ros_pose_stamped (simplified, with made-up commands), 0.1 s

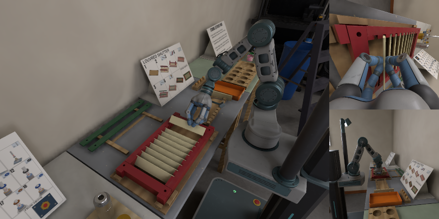R 359 84 80, 2 71 -71, 72 48 50, 7, tips 0 -13 156, 13 0 156, 0 13 156, -13 0 156. Base. Camera 84 774 696, 43 -68 -59, -84 -54 1
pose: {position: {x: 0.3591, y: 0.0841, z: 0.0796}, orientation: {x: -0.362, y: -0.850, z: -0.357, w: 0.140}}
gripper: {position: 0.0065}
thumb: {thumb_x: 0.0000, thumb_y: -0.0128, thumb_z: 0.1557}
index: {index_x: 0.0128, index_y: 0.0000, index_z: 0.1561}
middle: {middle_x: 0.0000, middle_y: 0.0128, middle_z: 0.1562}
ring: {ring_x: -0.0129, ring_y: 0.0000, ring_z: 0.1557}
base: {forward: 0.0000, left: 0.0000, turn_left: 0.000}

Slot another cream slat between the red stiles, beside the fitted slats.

pose: {position: {x: 0.3592, y: 0.0877, z: 0.0766}, orientation: {x: -0.361, y: -0.850, z: -0.358, w: 0.139}}
gripper: {position: 0.0000}
thumb: {thumb_x: 0.0000, thumb_y: 0.0090, thumb_z: 0.1420}
index: {index_x: -0.0205, index_y: 0.0000, index_z: 0.1313}
middle: {middle_x: 0.0000, middle_y: -0.0204, middle_z: 0.1314}
ring: {ring_x: 0.0189, ring_y: 0.0000, ring_z: 0.1318}
base: {forward: 0.0001, left: 0.0000, turn_left: -0.001}
